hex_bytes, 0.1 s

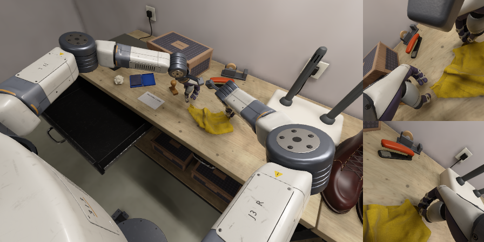R 242 572 517, 0 100 0, 76 0 65, 0, tips 16 43 123, 23 54 125, 7 54 125, -10 41 63, -21 40 57. L 61 556 604, -8 99 -10, -67 -13 -74, 30, tips 15 -24 124, 24 -69 125, 6 -69 125, -10 -40 66, -21 -39 60. Base. Camera 1510, 2 77 64, 100 -3 0

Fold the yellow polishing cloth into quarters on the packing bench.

800800800800800800FFF8008008008008008008008008008018007E98008008007EF7EF7EC7C28027F8AD2800800800800800800800800800800800800800800800800800800
